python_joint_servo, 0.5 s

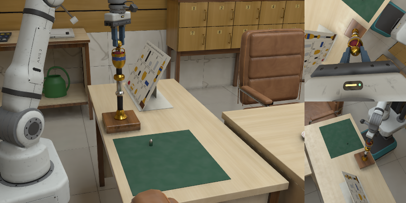R joints -35 18 78 0 84 -83, 494 306 374, 0 0 -100, -88 -48 0, 31. Torso joints 381. Camera 20 -939 651, 42 83 -37, 89 -45 1
arm.servo_j([-0.615, 0.313, 1.362, -0.002, 1.467, -1.454])
arm.gripper.move(0.031)
torso.move(0.381)

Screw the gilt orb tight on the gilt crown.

arm.servo_j([-0.618, 0.315, 1.361, -0.007, 1.466, -0.260])
arm.gripper.move(0.020)
